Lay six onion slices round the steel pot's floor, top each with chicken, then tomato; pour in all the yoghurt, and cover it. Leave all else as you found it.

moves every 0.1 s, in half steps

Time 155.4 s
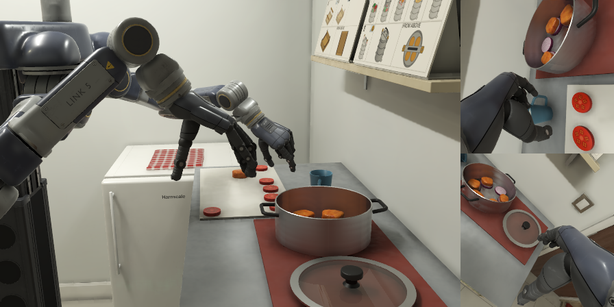C514 R494552432500600500597500522096t515488623i521606624m504606625r487607622l472604602e418545387 L534588563530591529431500572041t515491624i515416625m506457574r490460566l478461559e451552626

L460518599500514500500
L460518599499514502500
L461518602499516502500
L461518602500516500500
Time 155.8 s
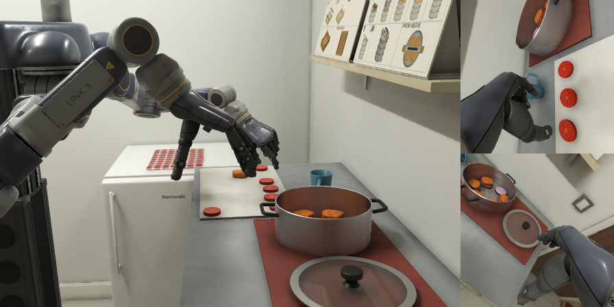C514 R494552432500600500597500522096t515488623i521606624m504606625r487607622l472604602e418545387 L526592585533591525439500579041t515491624i515416625m506457574r490460566l478461559e429552633

L462518600502514501500
L460520599502514501500e431500503
L460518599500516500500
L461518602500516500500
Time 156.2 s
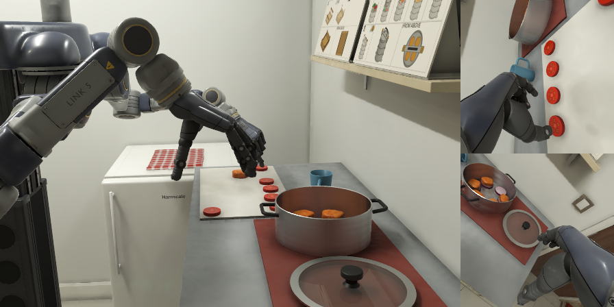C514 R494552432500600500597500522096t515488623i521606624m504606625r487607622l472604602e418545387 L517596606536591522448500585041t515491624i515416625m506457574r490460566l478461559e412553634

L462518600500516500500
L462518598502516501500e475506493
L463516594502514501500e486498498
L470514577502510501500e494496500
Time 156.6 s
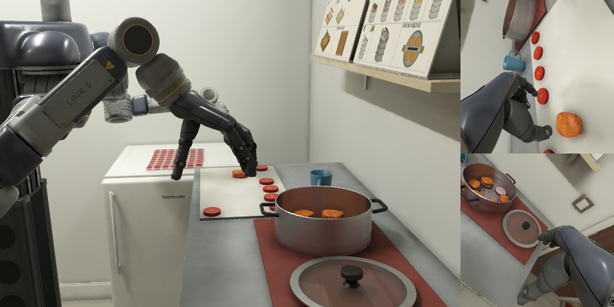C514 R494552432500600500597500522096t515488623i521606624m504606625r487607622l472604602e418545387 L509600627538591518458500591041t515491624i515416625m506457574r490460566l478461559e406555632

L478510552500508500500
L487504528
hold
L498498499502500501500
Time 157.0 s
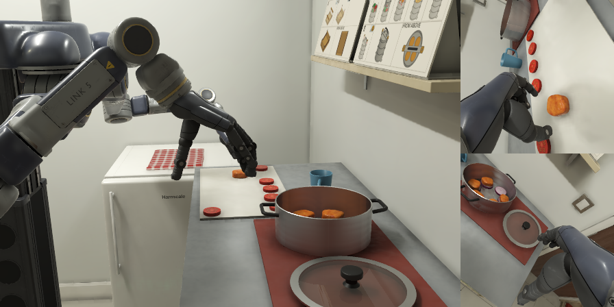C514 R494552433500600500597500522096t515488623i521606624m504606625r487607622l472604602e418545387 L506602635539591516461501592041t515491624i515416625m506457574r490460566l478461559e406555632

hold
hold
hold
L499498498
hold
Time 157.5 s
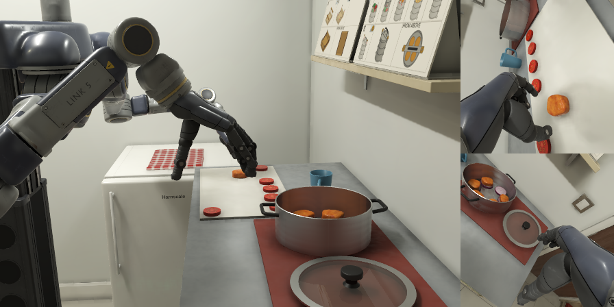C514 R494552433500600500597500522096t515488623i521606624m504606625r487607622l472604602e418545387 L506601635539591516461500592041t515491624i515416625m506457574r490460566l478461559e406555632

L499500498
hold
hold
hold
L501500496500508500500t500498500i500503500
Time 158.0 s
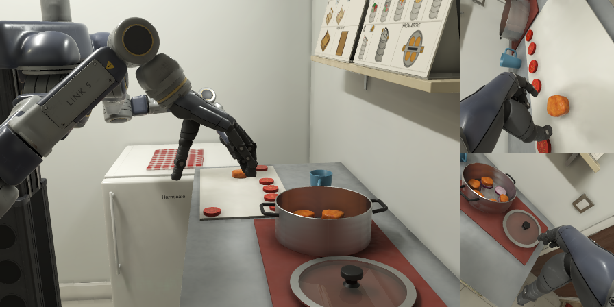C514 R494552432500600500597500522096t515488623i521606624m504606625r487607622l472604602e418545387 L506602634539591517461500592041t515491624i515416625m506457574r490460566l478461559e406555632

L502504494500516500500t500494500i500506500m500500498r500500498l501500498
L500514492500522500500t500498500i500502500m500500501r500501500l501500500
L500524492500524500500i500499500m500500501
L500536494500516500500r500500501l500500501
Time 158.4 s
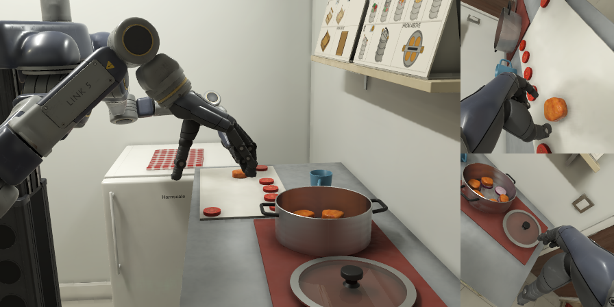C514 R494552432500600500597500522096t515488623i521606624m504606625r487607622l472604602e418545387 L507606633541591510477500597037t515489624i515418625m506457574r490460566l479461559e410556632

L499544498500506500500t500497500i500505500e510512494
L498538499t500496500i500505500
L498524499t500495500i500505500
L496512499t500496500i500505500
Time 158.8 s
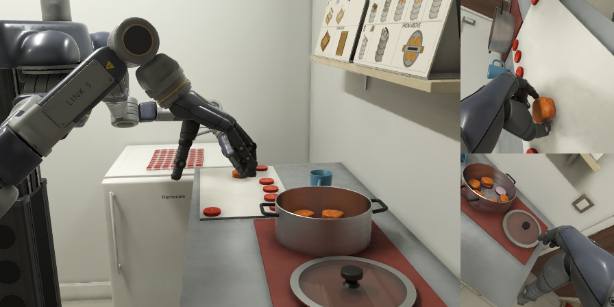C514 R494552433500600500597500522096t515488623i521606624m504606625r487607622l472604602e418545387 L507613632541591509478500598030t515485624i515423625m506457574r490460566l479461559e412559631

Lt500496500i500505500
Lt500496500i500505500
Lt500499500i500502500
Lt500495499i501505499m500500497r500500498l500500498
Lr500500497
Lt500493499i500506499m500500497l501500497
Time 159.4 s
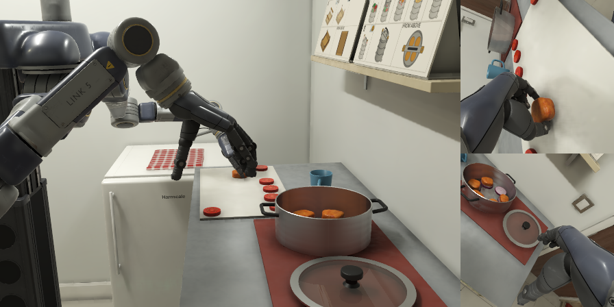C514 R494552432500600500597500522096t515488623i521606624m504606625r487607622l472604602e418545387 L507613632541591509478500598027t515483624i515426625m506456572r490460564l479461558e412559631

Lm500500497r500500497
Lm500500497r500500497l501499498
Lm500500497l500499498
hold
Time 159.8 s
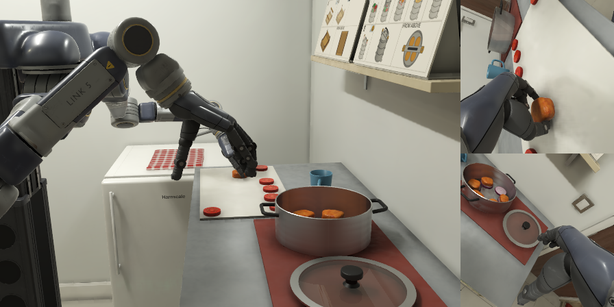C514 R494552432500600500597500522096t515488623i521606624m504606625r487607622l472604602e418545387 L507613632541591509478500598026t515482624i515426625m506456568r491460561l479460555e412559631

L498490499m500499498r499499498l500499498
L499480498
L502456492
L505438481e496474514
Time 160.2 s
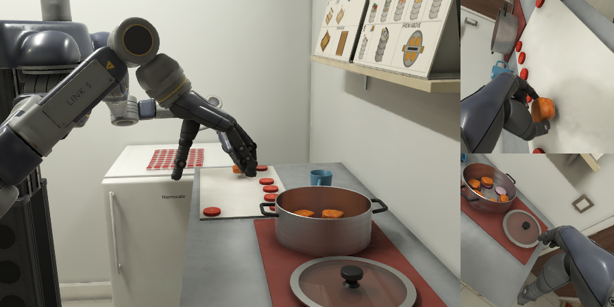C514 R494552433500600500597500522096t515488623i521606624m504606625r487607622l472604602e418545387 L508607631541591509478500598027t515482624i515426625m506455567r490459559l479459553e412558631

L517442451e503478511
L529458421e513488505
L536468402500498500500e522492504
L537474398e530494504
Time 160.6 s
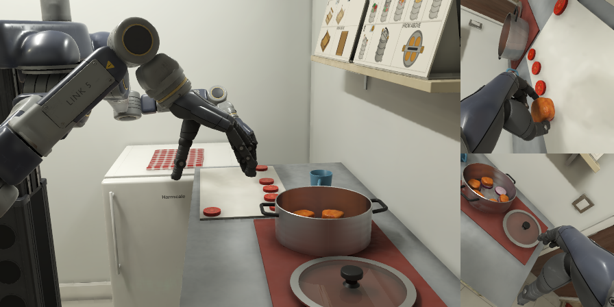C514 R494552432500600500597500522096t515488623i521606624m504606625r487607622l472604602e418545387 L514598614541591510477500597027t515482624i515426625m506455567r490459559l479459553e414554633

L535476396e538494504
L535476397e547490504
L537476398e555486502
L537478398499498498500e563486498
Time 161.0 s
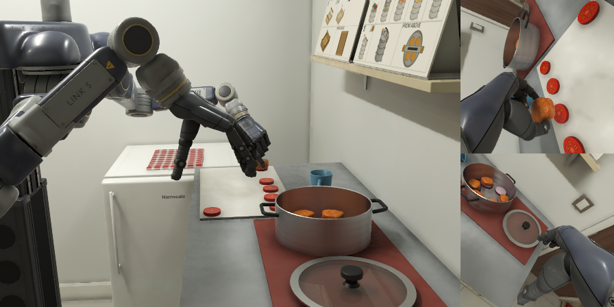C514 R494552432500600500597500522096t515488623i521606624m504606625r487607622l472604602e418545387 L523593592541591510477500597027t515482624i515426625m506455567r490459559l479459553e424552634

L535478397e567484495
L535476397e575480490
L535476397e583480482
L537476398500498500500e584476478
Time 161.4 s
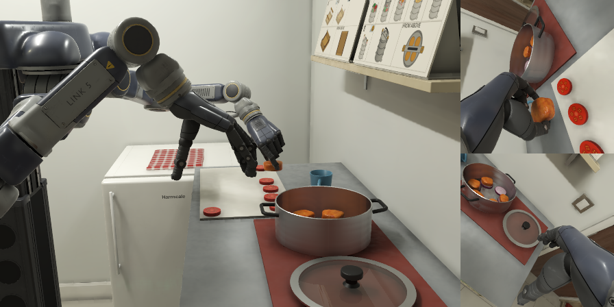C514 R494552432500600500597500522096t515488623i521606624m504606625r487607622l472604602e418545387 L530589572541591510476500597027t515482624i515426625m506455567r490459559l479459553e440547632

L538478400e589480467
L540482401e589480459
L544486402e587482450
L550490403e585484442
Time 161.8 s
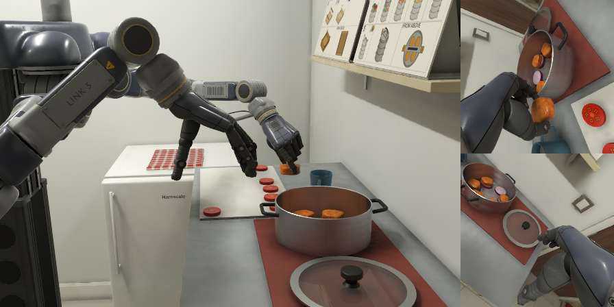C514 R494552432500600500597500522096t515488623i521606624m504606625r487607622l472604602e418545387 L542585547540591511475499597027t515482624i515426625m506455567r490459559l479459553e460542624

L555496407499498498500e582488432
L559500408e578492423
L560502410500498500500e571492417
L560502410e564490411
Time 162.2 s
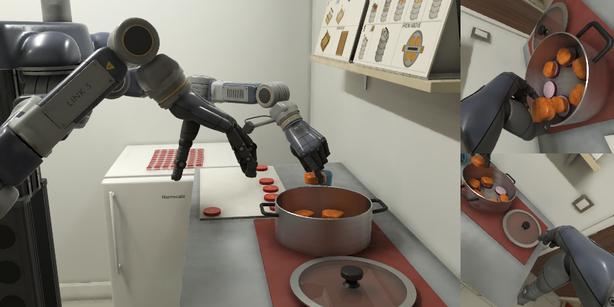C514 R494552432500600500597500522096t515488623i521606624m504606625r487607622l472604602e418545387 L555586527540591511474499596027t515482624i515426625m506455567r490459559l479459553e477540607

L560500412499498498500
L557502416
L546502433501498498500t499495499i502506499r500499499
L531500452
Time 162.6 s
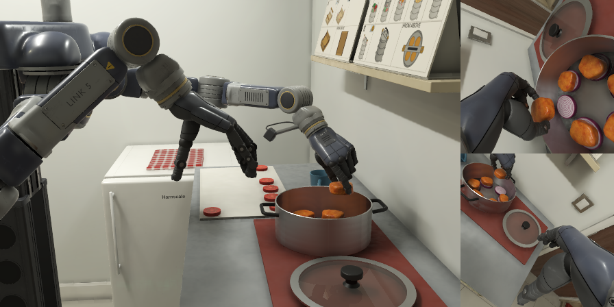C514 R494552432500600500597500522096t515488623i521606624m504606625r487607622l472604602e418545387 L567586510540591512472499596027t515482624i515426625m506455567r490459559l479459553e488539588

L516498479
L503498497
L498498506
hold
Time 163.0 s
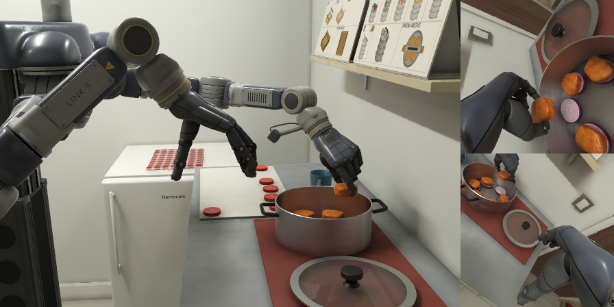C514 R494552432500600500597500522096t515488623i521606624m504606625r487607622l472604602e418545387 L568586508540591512472500596027t514483624i516427625m506455567r490458559l479459553e489539583

hold
hold
hold
L497498503t501494500i500505500
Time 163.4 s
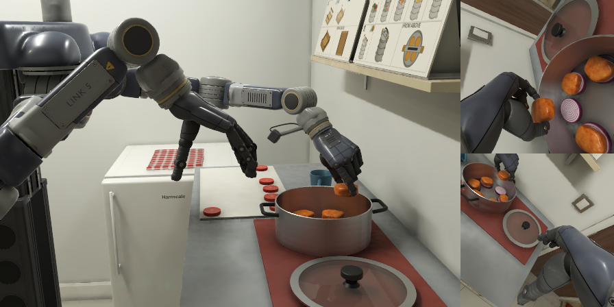C514 R494552432500600500597500522096t515488623i521606624m504606625r487607622l472604602e418545387 L568586508540591512472500596027t514483624i516427625m506455567r490458559l479459553e489539584

hold
hold
L497498503
hold
L499510502
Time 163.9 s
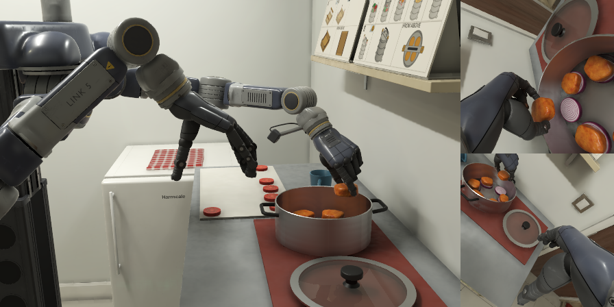C514 R494552432500600500597500522096t515488623i521606624m504606625r487607622l472604602e418545387 L568586508540591512472500596027t515482624i516426626m506455567r490458559l479459553e489539584

L504530501
L508554500e498524483
L513572499e499532473
L511574499e495538472
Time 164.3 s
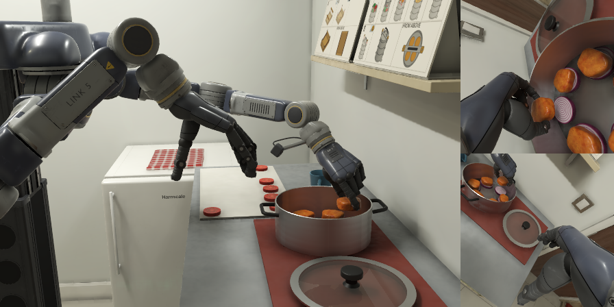C514 R494552432500600500597500522096t515488623i521606624m504606625r487607622l472604602e418545387 L570595508540591512472500596027t515482624i516426626m506455567r490458559l479459553e489544580

L506562500e496532474
L504544501e494522482
L501528502e498516485
L498516501t501497500i500503500e498510491
